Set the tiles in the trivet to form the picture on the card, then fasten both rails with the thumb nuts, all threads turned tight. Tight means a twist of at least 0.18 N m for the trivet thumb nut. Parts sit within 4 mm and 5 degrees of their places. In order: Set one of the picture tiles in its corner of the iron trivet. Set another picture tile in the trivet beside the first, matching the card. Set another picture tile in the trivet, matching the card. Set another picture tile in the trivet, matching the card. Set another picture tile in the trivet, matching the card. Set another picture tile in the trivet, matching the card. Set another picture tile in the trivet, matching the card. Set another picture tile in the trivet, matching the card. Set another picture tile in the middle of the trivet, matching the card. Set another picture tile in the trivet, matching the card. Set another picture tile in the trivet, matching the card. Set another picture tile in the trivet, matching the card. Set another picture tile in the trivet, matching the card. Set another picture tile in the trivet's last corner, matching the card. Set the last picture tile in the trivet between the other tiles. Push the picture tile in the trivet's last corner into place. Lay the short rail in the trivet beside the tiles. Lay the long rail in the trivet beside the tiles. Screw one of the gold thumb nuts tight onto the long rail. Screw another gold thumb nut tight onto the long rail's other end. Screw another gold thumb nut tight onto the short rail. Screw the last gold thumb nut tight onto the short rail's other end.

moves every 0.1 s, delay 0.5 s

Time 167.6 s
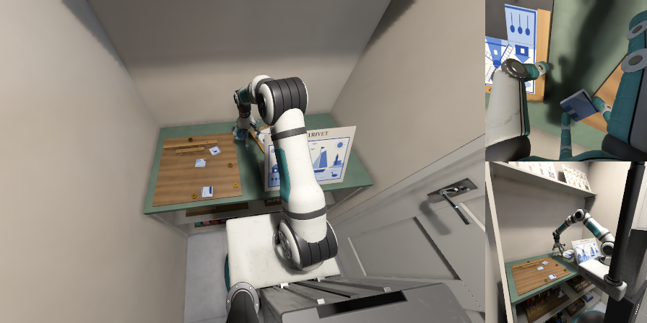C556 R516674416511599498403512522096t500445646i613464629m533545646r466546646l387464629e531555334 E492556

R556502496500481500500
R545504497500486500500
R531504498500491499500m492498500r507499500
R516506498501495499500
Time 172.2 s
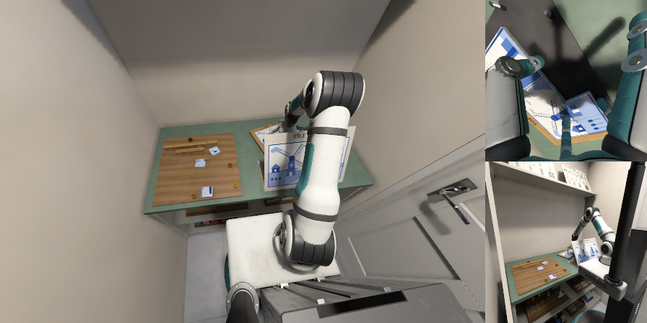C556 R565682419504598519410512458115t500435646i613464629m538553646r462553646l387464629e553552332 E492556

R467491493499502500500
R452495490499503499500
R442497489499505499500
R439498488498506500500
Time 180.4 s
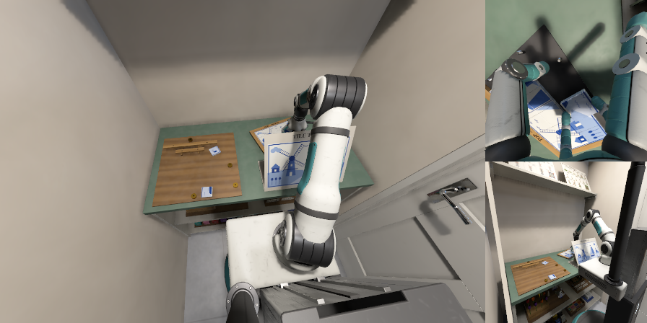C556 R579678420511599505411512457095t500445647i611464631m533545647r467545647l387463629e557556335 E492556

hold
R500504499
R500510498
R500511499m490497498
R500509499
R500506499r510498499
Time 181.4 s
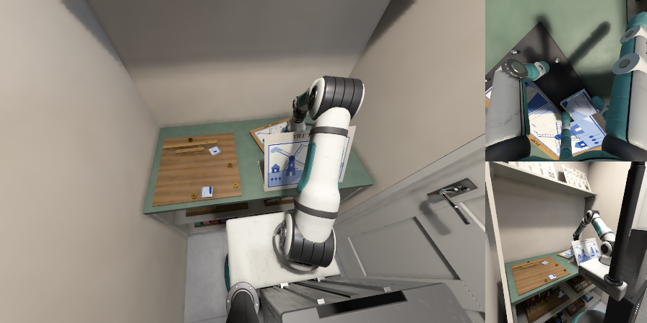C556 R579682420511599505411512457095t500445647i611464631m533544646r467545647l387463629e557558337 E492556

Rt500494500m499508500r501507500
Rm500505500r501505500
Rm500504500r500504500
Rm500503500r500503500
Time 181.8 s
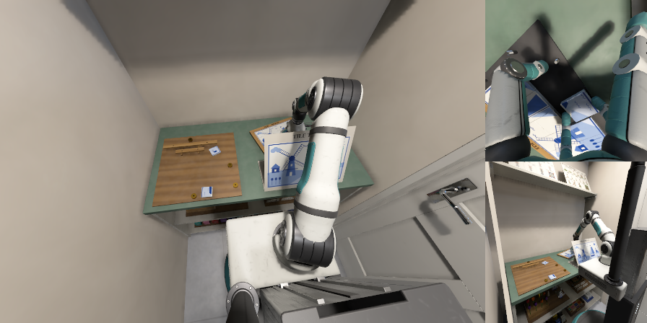C556 R579683420511599505411512457102t500440647i611464631m533548646r467548646l387463629e558559337 E492556

Rm501503500r499503500
R500499499m501502500r499502500
R501498499501501500500m501501500r499501500
R506496500508500503500m503497500r497498500
R510494500513500506500r497497500
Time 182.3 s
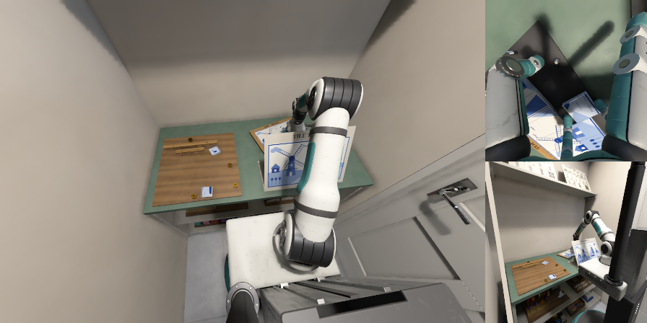C556 R579683420511599505411512457115t500434647i611464631m535555647r465555646l387463629e558559337 E492556

R506495502510500505500
R498498505
R492500508r500499500
R491499509m500499500
R491499508
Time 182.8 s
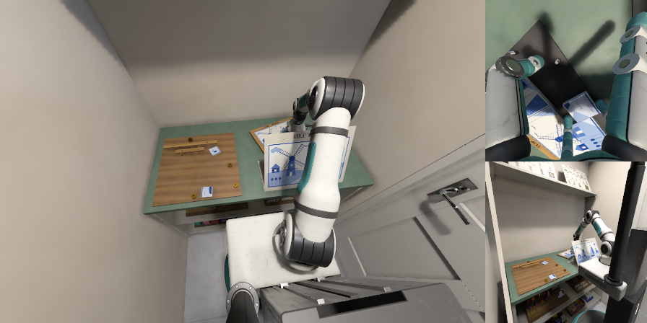C556 R581683420508599513410512458117t500434647i611464631m537555647r463555646l387463629e560555334 E492556

R493499507
R496499504
hold
hold
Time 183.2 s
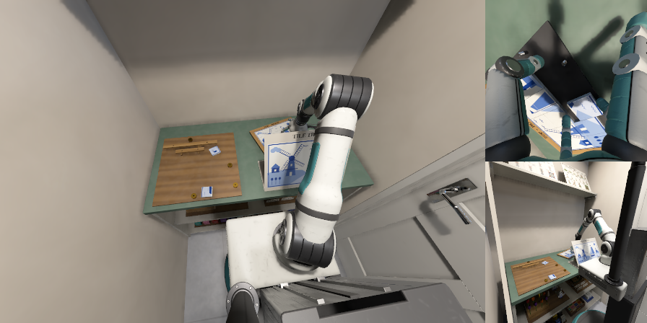C556 R579682423504598518410512459116t500434647i611464631m538554647r462554646l387463629e559556335 E492556

R502499498
R504498496m497501500
R504495495
R502491496m499500500
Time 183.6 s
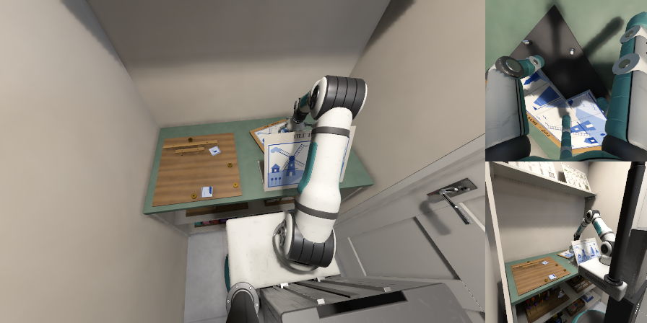C556 R577682426505598518410512459116t500434647i611464631m540553646r462553646l387463629e558557336 E492556

R501488498m501499500
R499486499
R492487498500501500500
R482488497500503500500
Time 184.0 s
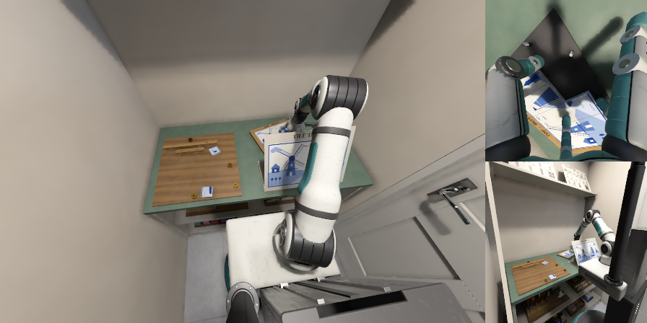C556 R578681425504598518410512459116t500434647i611464631m538554646r462553646l387463629e559556335 E492556

R467491495499507500500
R453495492498512500500
R443497491498517501500
R438498490498520501500
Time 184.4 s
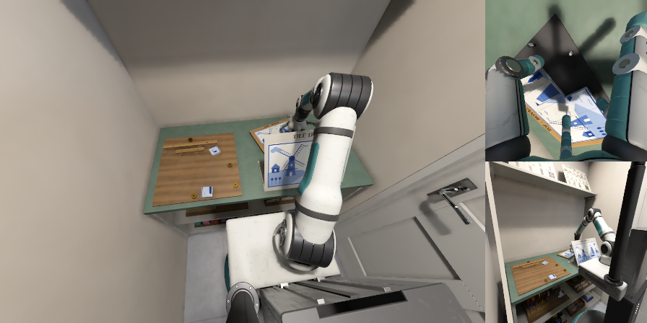C556 R577676424505598518409512459116t500434647i611464631m539553646r462553646l387463629e558553332 E492556

R437498489498522502500
R438499488497523503500
R440500486497525503500
R440500483497526503500
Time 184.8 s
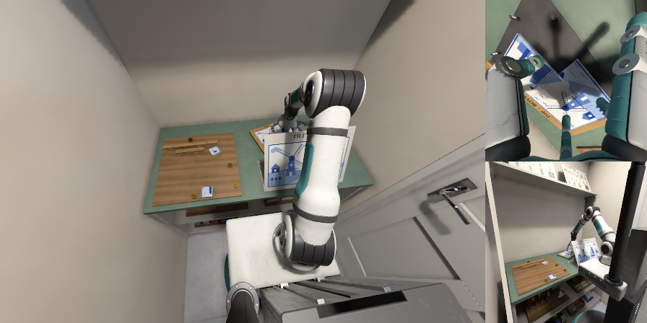C556 R558674421507599515404511475116t500434647i611464631m539553646r462553646l387463629e549550331 E492556

R440499481498526503500
R441499479498526504500
R443499476498526504500
R444499474499526504500
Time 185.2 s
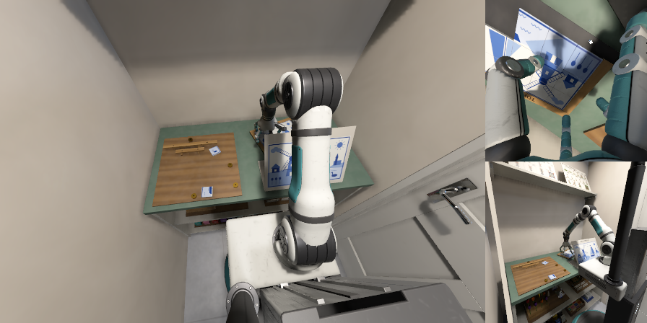C556 R531674416509599509401508510116t500434647i611464631m539553646r462553646l387463629e536550330 E492556

R445499472499525504500
R445500470499524504500
R447503471500521504500
R451505473500518503500
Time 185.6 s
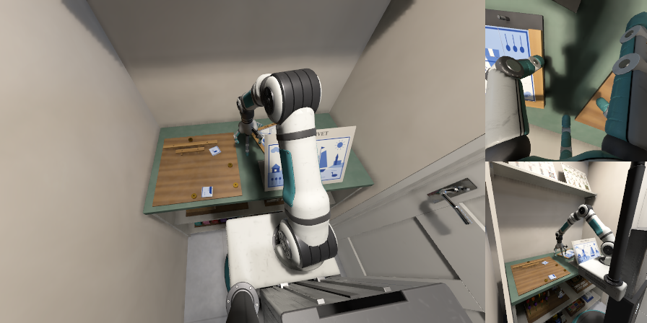C556 R505674407507600503412505547116t500434647i611464631m539553646r462553646l387463629e526550327 E492556

R462508478500514503500
R475511485500509502500
R489511493500505502500
R497509498500503502500
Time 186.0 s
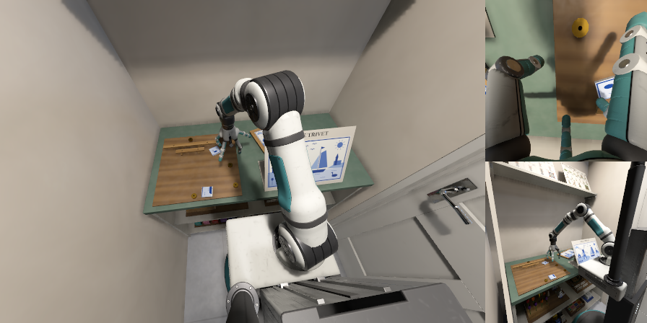C556 R480674394503600501434501575116t500434647i611464631m539553646r462553646l387463629e517549323 E492556

R501505499
hold
R501499499500500500500
hold
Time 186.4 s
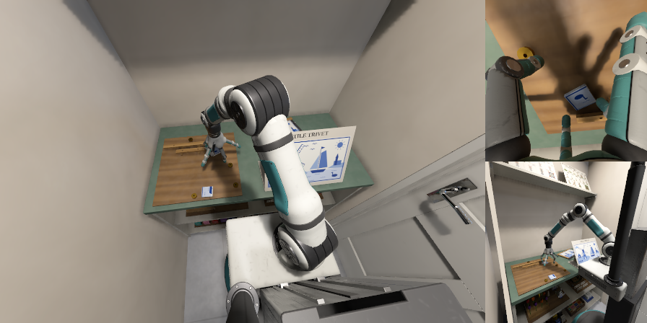C556 R468679388501600501447500585116t500434647i611464631m539553646r462553646l387463629e511551322 E492556

hold
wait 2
R502499500
hold
hold
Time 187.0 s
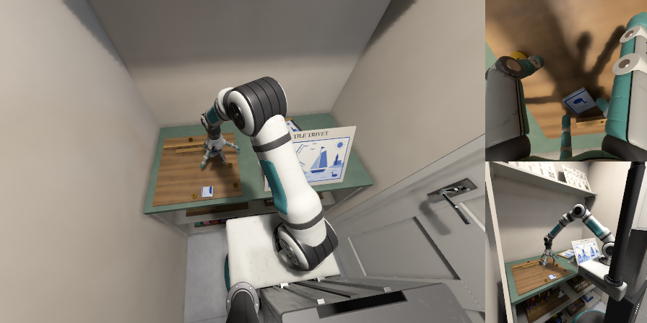C556 R468681387500600500448500585116t500434647i611464631m539553646r462553646l387463629e511552322 E492556

hold
R501504499
R501509499
R501509499
R501507499t500502500m498499500r501498500
R501505499t500505500m496496500r503495500
R501503499t500508500m495493500r505493500
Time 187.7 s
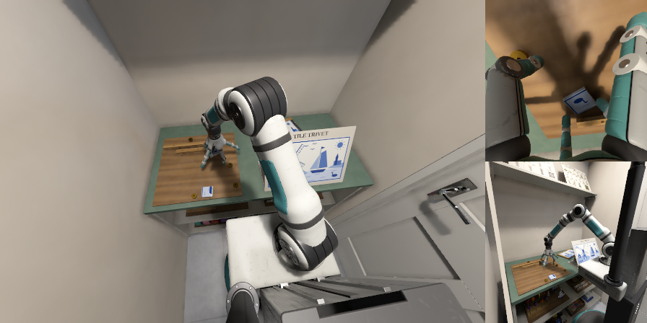C556 R468681388500600500448500585116t500434647i611464631m539553646r462553646l387463629e510552323 E492556

R501502499t500510500m494491500r503496500
Rm497496500r503496500
R501500500t500503500m497496500r501500500
R500501501m499498500r502498500
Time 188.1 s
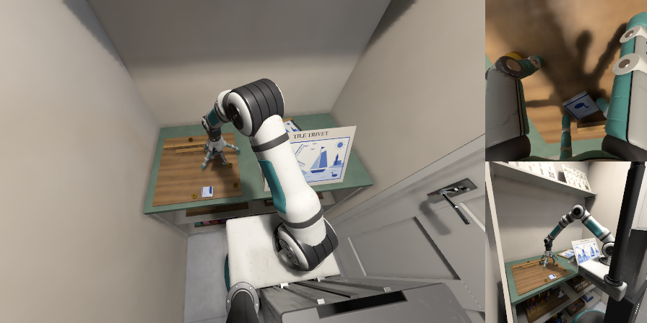C556 R468685387500600500448500585114t500435647i611464631m538552646r462552646l387463629e510554324 E492556

R500501501t500506499i499500500m495495500r504495500l504501503
R500501501t500512498i496501503m493492499r507491499l506502505
Rt500513498i494502505m492491499r508490499l506502505
Rt500496501i502500498m497500501r503499501l497499498
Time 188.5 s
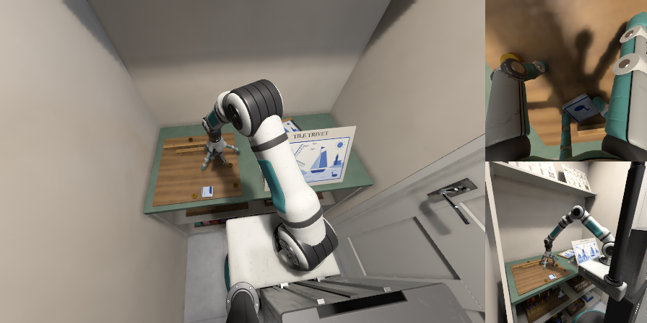C556 R468686388500600500448500585099t500445647i611464631m534547646r465547646l387463629e509554324 E492556

R501498498r503502501
Ri507498494m497503501
Rm496502500r504502500
Rr505501500
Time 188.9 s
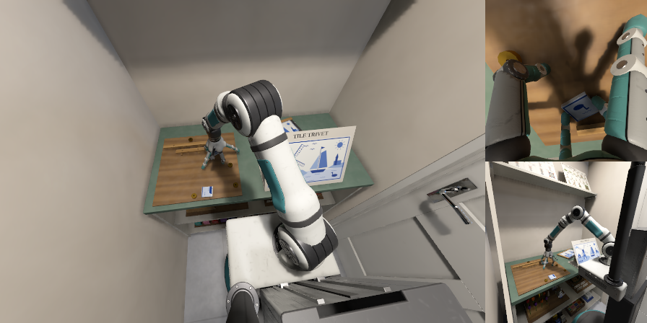C556 R467686389500600501448499585088t500453645i606465635m534542646r466543646l391465632e509555325 E492556

R501492499i503499497m495502500
R501484500
R502484500m494500499r506499499
Ri504499497
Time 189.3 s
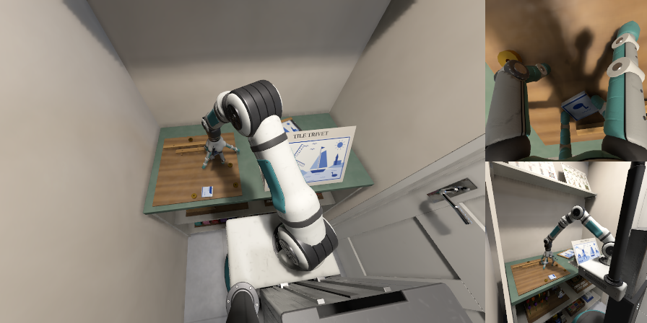C556 R467686388500600500448500585093t500447647i606466635m534543647r466543647l387463629e509555324 E492556

R501498499m494499499r507499499
Rm493499499r507499499
Ri504499497
Rt500498500i504498496r506500499
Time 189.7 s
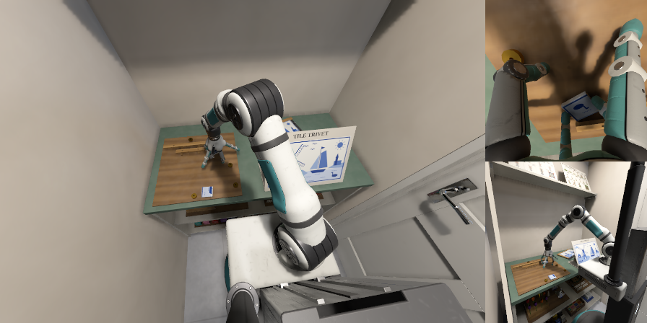C556 R467682388500600500448500585095t500447647i606466635m534545647r466545647l387463629e510552323 E492556

R502494499
R503488500r507500499
R513485504
R527486509i501500499
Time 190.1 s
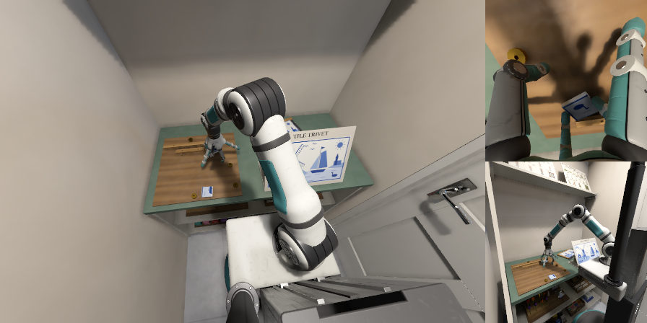C556 R467681388500600500448500585094t500447647i609465633m533545647r467544647l387463629e510552323 E492556

R542489515500501500500m493500500
R552491520500502500500
R558495521r508499500
R559497521500501500500
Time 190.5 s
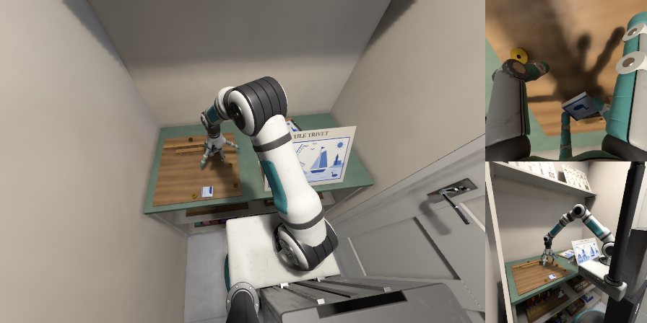C556 R468678389500600500448500585096t500445647i612463630m533545646r466545646l387463629e512550322 E492556

R559498521500501500500m493498500
R559499520500502500500
R560499518m492498500
R560499516501501499500m492498499
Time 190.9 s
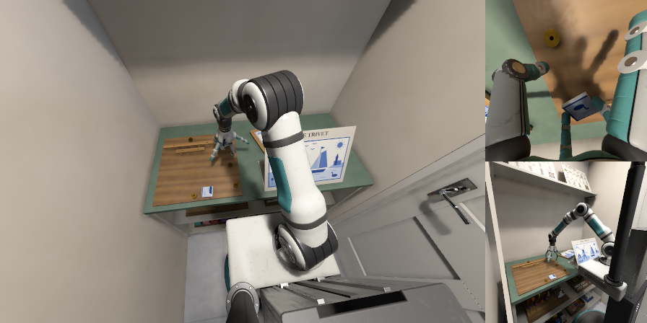C556 R487674396500600500449500586096t500445647i613463629m533546647r467545646l387463629e522548324 E492556

R560499515501502499500
R561499514
R562499511500502500500m492498499r508498500
R562499509
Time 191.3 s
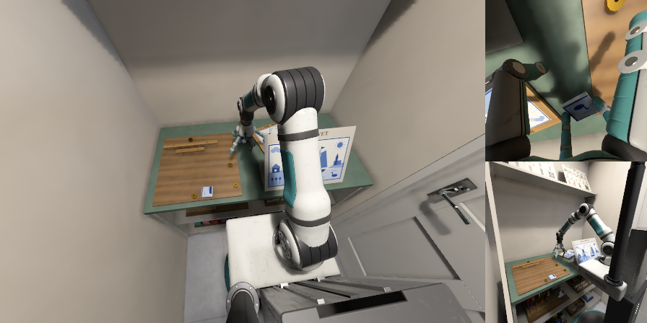C556 R513674405499600499451500587096t500445647i613463629m534546647r467546647l387463629e533548328 E492556

R562499507501501499500r509497499
R562499506501502499500m492498499
R562499505
R562500505500501500500m491498499
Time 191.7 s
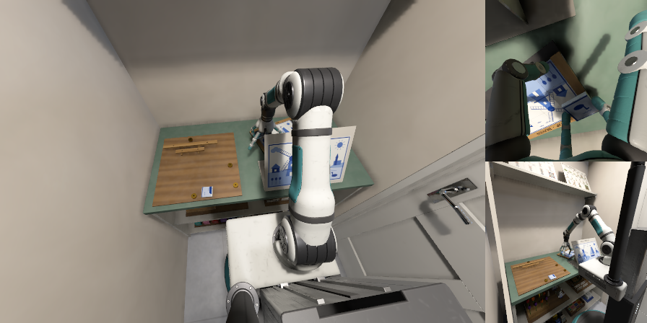C556 R539674412499600500453500588096t500445647i613463629m533545647r467546647l387463629e544550331 E492556

R560502503500501499500
R558503503500501499500r509498499
R548505503
R534508502501501500500
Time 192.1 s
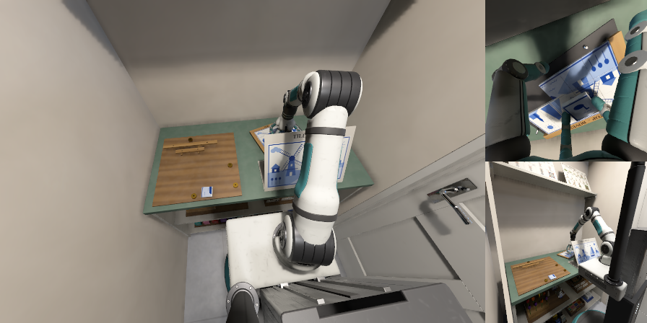C556 R566674416499600500455500589096t500445647i613463629m533545647r467545647l387463629e556553333 E492556

R518509500
R507508499
R501506499500500499500m490498499
hold
